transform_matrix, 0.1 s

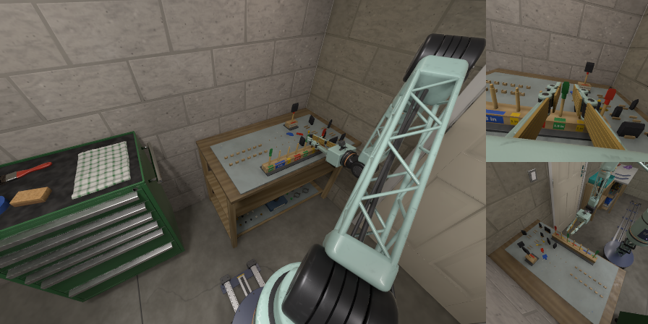R 636 -630 180, 98 -5 -18, -4 -100 4, 33. Base. Camera 52 170 860, 63 -34 -70, -48 -88 0
matrix: 0.180 -0.043 0.983 0.636 0.030 -0.998 -0.049 -0.630 0.983 0.039 -0.179 0.180; gripper: 0.033
base: 0.000 0.000 0.000

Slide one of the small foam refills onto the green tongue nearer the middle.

matrix: 0.329 -0.074 0.941 0.635 0.094 -0.989 -0.111 -0.630 0.940 0.125 -0.319 0.206
